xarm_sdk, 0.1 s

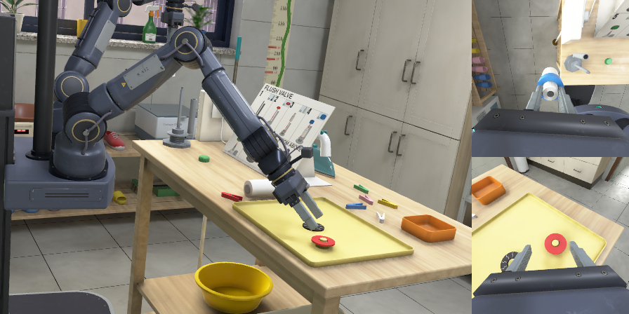R 577 -575 66, 58 -42 -70, -58 -81 0, 78. L 453 476 358, 0 0 -100, 5 -100 0, 31. Base. Camera -144 -1798 566, 36 90 -26, 93 -34 12
right.set_servo_cartesian([577.1, -574.6, 65.9, 180.0, -45.3, -35.7])
right.set_gripper_position(599)
left.set_servo_cartesian([453.0, 475.5, 358.4, 179.9, 0.0, 3.0])
left.set_gripper_position(238)
base.move(0.0, 0.0, 0.0)

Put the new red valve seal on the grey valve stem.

right.set_servo_cartesian([570.9, -583.3, 64.7, 179.9, -46.4, -37.0])
left.set_servo_cartesian([453.4, 476.0, 358.1, 179.9, 0.0, 3.0])
left.set_gripper_position(151)
base.move(0.1, 0.3, 0.0)
